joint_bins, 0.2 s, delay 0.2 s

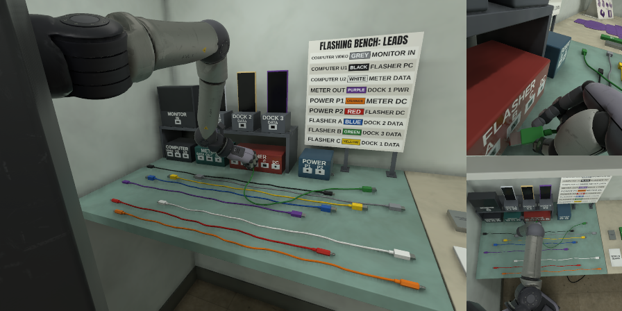R joints 114 60 2 89 59 63 21, 351 -582 35, 36 -50 -78, -78 -62 4, 0, tips 2 32 102, 14 48 104, 6 38 52, -8 37 47. Torso joints 812. Base. Camera -380 -160 362, 85 -41 -33, -45 -89 -5

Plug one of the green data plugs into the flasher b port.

128 128 128 128 128 128 128 0 116 98 145 122 154 146 128 128 128 128 128 129 128 128 128 128
